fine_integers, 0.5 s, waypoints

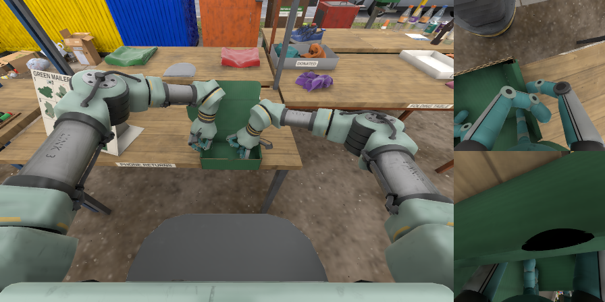R 566 -51 817, 12 30 -95, -64 75 16, 10, tips 0 1 146, 16 10 108, -17 9 108. L 531 110 864, -16 25 -96, -23 93 28, 49, tips 0 1 136, -17 10 96, -54 -55 146. Base. Head 0 50. Camera 100 0 1376, 64 0 -77, 0 -100 0
56607,-5101,81652,-9780,27371,3612,998,0,115,14560,1611,964,10805,-1654,945,10813,53141,11003,86437,3776,-29631,-4022,4949,0,95,13615,-1740,1037,9557,-5393,-5498,14649,0,0,0,12,8716

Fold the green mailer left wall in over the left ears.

56525,-5201,80565,-9801,27473,3527,2208,0,-1899,15441,1618,975,10797,-1674,918,10791,53333,10755,86566,6868,-29468,-4221,5770,0,-1548,12743,-1702,1036,9582,-5841,-4629,14839,20,2,2,21,8714
